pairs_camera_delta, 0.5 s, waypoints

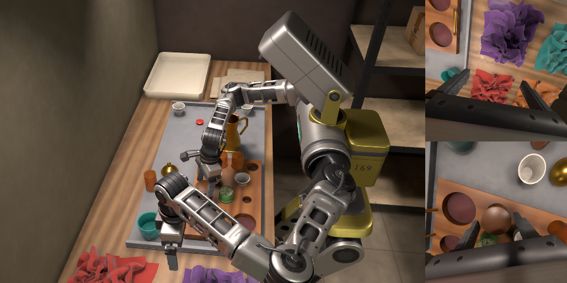R -27 154 1313, -13 80 59, -41 -59 70, 73. L -88 261 947, 0 76 65, -10 64 -76, 110. Base. Camera 1063, 0 -76 -65

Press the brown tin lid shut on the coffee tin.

R: position x=-7 y=-8 z=-11 | L: position x=+0 y=+0 z=+0 | base forward=+0 left=+0 turn_left=+0.0
